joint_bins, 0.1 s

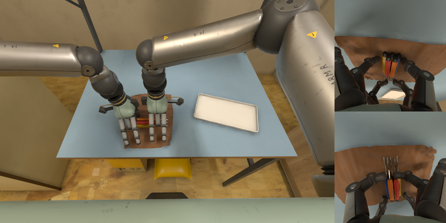R joints 102 2 -112 91 -70 17 0, 466 29 22, -9 -3 -99, -100 2 9, 14, tips 0 -17 129, 23 102 130, 0 15 131, -23 102 130. L joints 103 41 -116 118 -57 5 -15, 459 125 23, 0 -24 -97, 100 0 0, 46, tips 0 33 145, 23 -103 129, 0 -31 147, -23 -103 129. Torso joints 675. Base. Camera 127 1 571, 57 -1 -82, -1 -100 0

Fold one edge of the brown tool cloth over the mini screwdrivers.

128 128 128 128 128 128 128 28 128 128 128 128 128 128 128 128 128 128 129 127 128 128 128 128 128 128 128 95 128 128 128 128 128 128 128 128 128 128 128 128 128 128 128 128
